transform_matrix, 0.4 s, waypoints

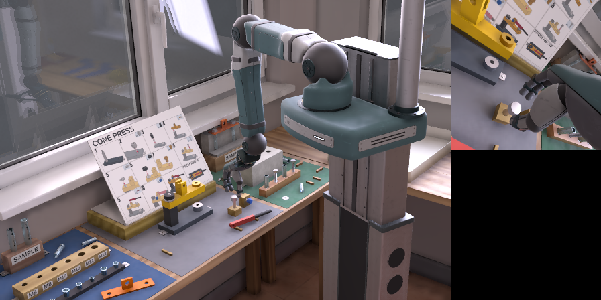R 100 -441 89, 0 0 -100, 6 -100 0, 41, tips 15 19 124, 24 75 126, 7 75 126. Base. Camera 1033 1265 1070, -43 -81 -39, -87 49 -5
matrix: 0.998 0.058 -0.001 0.100 0.058 -0.998 0.002 -0.441 -0.001 -0.002 -1.000 0.089; gripper: 0.041; thumb: 0.015 0.019 0.124; index: 0.024 0.075 0.126; middle: 0.007 0.075 0.126
base: 0.000 0.000 0.000

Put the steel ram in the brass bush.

matrix: 0.998 0.058 -0.001 0.100 0.058 -0.998 0.002 -0.441 0.000 -0.002 -1.000 0.070; index: 0.024 0.076 0.126; middle: 0.007 0.075 0.125
